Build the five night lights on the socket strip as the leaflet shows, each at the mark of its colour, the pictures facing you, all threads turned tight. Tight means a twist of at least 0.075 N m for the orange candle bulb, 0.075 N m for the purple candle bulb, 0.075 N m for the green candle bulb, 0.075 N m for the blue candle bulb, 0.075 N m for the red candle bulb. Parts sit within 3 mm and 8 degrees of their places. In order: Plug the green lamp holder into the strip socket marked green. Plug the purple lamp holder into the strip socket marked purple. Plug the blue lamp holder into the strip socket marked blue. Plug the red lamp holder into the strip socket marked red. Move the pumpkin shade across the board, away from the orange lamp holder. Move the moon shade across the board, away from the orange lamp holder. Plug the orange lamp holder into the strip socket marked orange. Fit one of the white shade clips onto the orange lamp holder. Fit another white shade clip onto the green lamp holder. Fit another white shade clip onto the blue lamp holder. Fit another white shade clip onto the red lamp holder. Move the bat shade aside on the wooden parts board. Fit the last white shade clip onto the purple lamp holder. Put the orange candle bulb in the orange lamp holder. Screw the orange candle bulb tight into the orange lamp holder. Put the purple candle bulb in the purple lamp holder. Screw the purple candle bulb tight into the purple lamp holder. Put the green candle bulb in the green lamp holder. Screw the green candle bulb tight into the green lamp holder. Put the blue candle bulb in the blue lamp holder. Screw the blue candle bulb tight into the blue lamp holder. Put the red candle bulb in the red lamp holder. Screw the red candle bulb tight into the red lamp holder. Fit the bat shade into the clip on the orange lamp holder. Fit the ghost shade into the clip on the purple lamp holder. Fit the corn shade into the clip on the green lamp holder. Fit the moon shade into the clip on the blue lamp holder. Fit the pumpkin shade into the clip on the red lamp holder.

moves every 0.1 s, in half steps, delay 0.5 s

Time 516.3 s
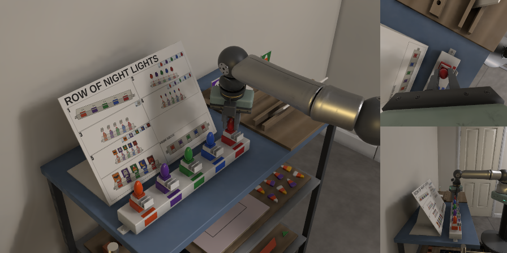C537 R528688498503599517597500478020e596633430

R500500500500566500500
R500500500500570500500
R500502500500570500500e492510529
R500502500501564502500
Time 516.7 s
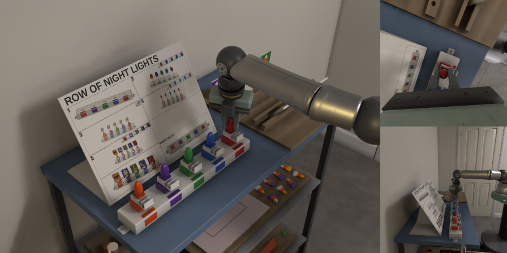C537 R528688497506599516594500466021e596633431

R500502500501548502500
R500502500498532501500
R500502500498516501500
R500500500500506500500
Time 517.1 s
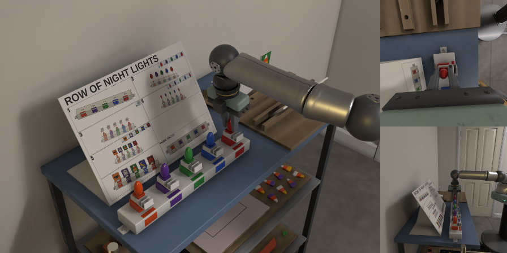C537 R529688497513598511566500425021e594635437

hold
hold
R500500500500500500511
hold
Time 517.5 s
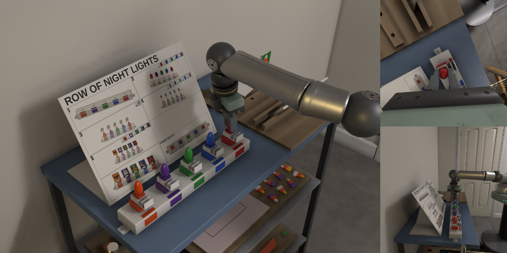C537 R529688497516599507541500409020e593636441

hold
hold
hold
hold
R500494500
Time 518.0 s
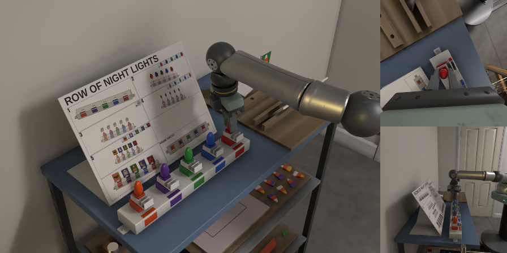C537 R529688497516599506539500408020e593636441

R498484501
R497472499
R496462500501498502500e500488506
R498454505501492502500
R499454513501482504503
R504462526503468507500
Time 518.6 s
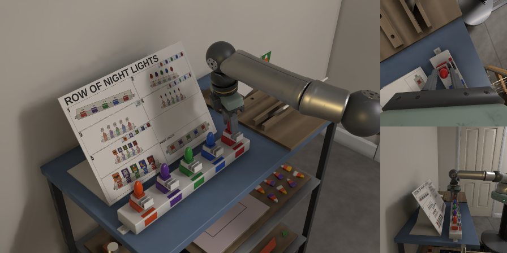C537 R529687497516599506539500408031e593636441

R509476539504456509507
R515490554506448510500e506488483
R518502564509444512504e505492481
R520510569510442509500e504494488
